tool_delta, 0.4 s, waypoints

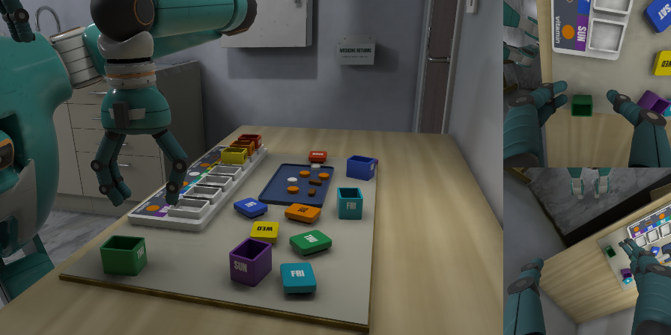R -320 3 467, 0 100 0, 68 0 73, 126, tips 0 -75 146, 12 74 147, -12 74 147. L -151 220 535, 0 100 1, 98 0 -21, 58, tips 0 38 145, 12 -37 146, -12 -37 147. Base. Camera 310, -1 33 94, 100 3 0

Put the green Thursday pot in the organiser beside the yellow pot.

R500500500500500500500 L440492513500499498501t500500500i500500500m500500500 B500500500
